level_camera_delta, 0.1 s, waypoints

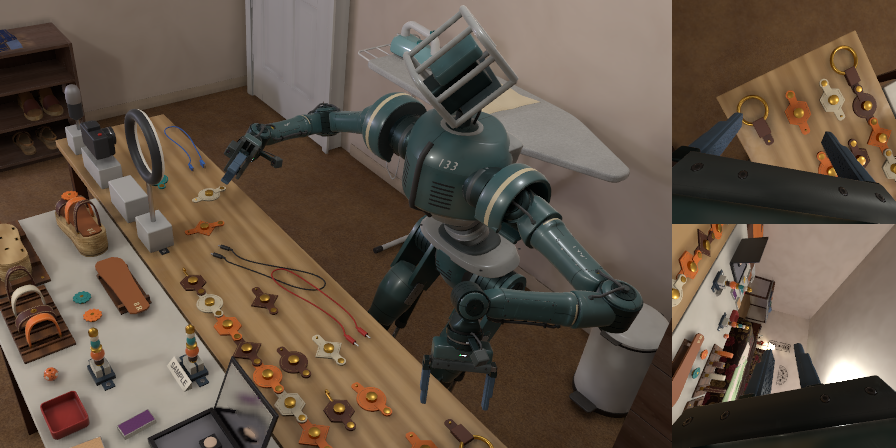R -214 933 1474, -23 -4 -97, 47 -88 -8, 28. L 289 1076 912, -4 94 -35, -100 -2 8, 110. Base. Camera 1211, 3 59 81, 100 -5 0

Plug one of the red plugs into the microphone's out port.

R533572443486512472500 L500501501 B500500500
